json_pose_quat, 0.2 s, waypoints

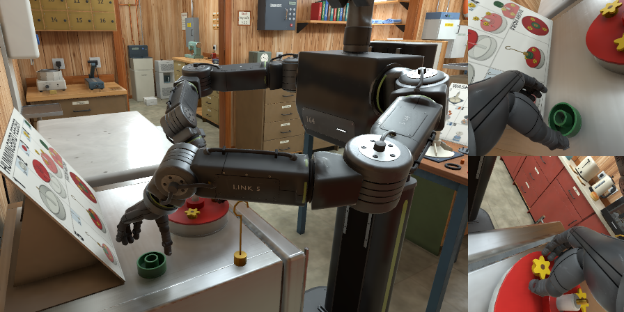R 432 -48 56, 1 2 -100, -51 86 1, 42, tips 13 12 104, 17 67 106, 3 66 106, -10 67 103, -23 67 92. L 634 84 61, 0 0 -100, -50 86 0, 74, tips 12 4 104, 17 -83 106, 3 -83 106, -11 -83 102, -23 -83 88. Base. Camera 757 639 443, -45 -82 -35, -88 48 1
{"right": {"position": [0.432, -0.048, 0.056], "rotation": [0.008, -0.263, 0.965, 0.010], "gripper": 0.042, "thumb": [0.013, 0.012, 0.104], "index": [0.017, 0.067, 0.106], "middle": [0.003, 0.066, 0.106], "ring": [-0.010, 0.067, 0.103], "little": [-0.023, 0.067, 0.092]}, "left": {"position": [0.634, 0.084, 0.061], "rotation": [0.001, 0.261, -0.965, 0.000], "gripper": 0.074, "thumb": [0.012, 0.004, 0.104], "index": [0.017, -0.083, 0.106], "middle": [0.003, -0.083, 0.106], "ring": [-0.011, -0.083, 0.102], "little": [-0.023, -0.083, 0.088]}, "base": [0.000, 0.000, 0.000]}

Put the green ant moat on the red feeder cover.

{"right": {"position": [0.433, -0.056, 0.079], "gripper": 0.041, "index": [0.018, 0.067, 0.106], "little": [-0.023, 0.068, 0.091]}, "left": {"position": [0.633, 0.084, 0.060], "rotation": [0.002, 0.261, -0.965, 0.002], "thumb": [0.013, 0.004, 0.104]}}
